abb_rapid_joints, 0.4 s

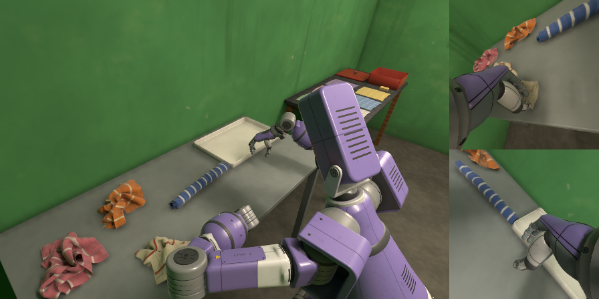R joints 78 54 -26 98 65 -82 4, 575 -305 953, 0 0 -100, 94 35 0, 54, tips 15 12 124, 21 81 125, 4 81 125, -12 81 122. L joints 121 55 -112 140 39 -94 118, 424 193 857, 3 1 -100, -89 -46 -3, 12, tips 15 -33 125, 21 -60 125, 4 -60 125, -12 -61 122. Torso joints 370. Base. Camera 5 653 1702, 53 -64 -56, -75 -66 5
T_ROB_R: MoveAbsJ [78.0,54.2,-25.5,98.1,65.2,-81.7,3.7], vmax, fine, tool0;
T_ROB_R: g_MoveTo 53.7;
T_ROB_R: Set_thumb [14.9,12.4,124.2];
T_ROB_R: Set_index [21.0,81.0,125.3];
T_ROB_R: Set_middle [3.9,81.3,125.4];
T_ROB_R: Set_ring [-12.5,81.3,121.6];
T_ROB_L: MoveAbsJ [121.3,54.9,-111.5,140.5,38.8,-94.3,117.7], vmax, fine, tool0;
T_ROB_L: g_MoveTo 12.2;
T_ROB_L: Set_thumb [14.7,-32.9,124.9];
T_ROB_L: Set_index [20.8,-60.1,125.3];
T_ROB_L: Set_middle [4.3,-60.2,125.4];
T_ROB_L: Set_ring [-12.2,-60.8,121.9];
Set_torso [370.1];
Set_base [0.0,0.0,0.0];

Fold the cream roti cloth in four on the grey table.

T_ROB_R: MoveAbsJ [78.0,54.1,-25.6,98.0,65.2,-81.8,3.7], vmax, fine, tool0;
T_ROB_R: Set_thumb [15.3,12.2,124.2];
T_ROB_R: Set_index [20.9,80.9,125.4];
T_ROB_R: Set_middle [3.9,81.2,125.5];
T_ROB_L: MoveAbsJ [120.7,54.8,-111.8,140.1,37.9,-94.0,117.9], vmax, fine, tool0;
T_ROB_L: g_MoveTo 11.7;
T_ROB_L: Set_thumb [14.6,-32.9,123.9];
T_ROB_L: Set_index [20.8,-60.3,125.4];
T_ROB_L: Set_middle [4.3,-60.2,124.6];
T_ROB_L: Set_ring [-12.3,-61.5,121.9];
Set_base [0.0,-0.2,0.0];
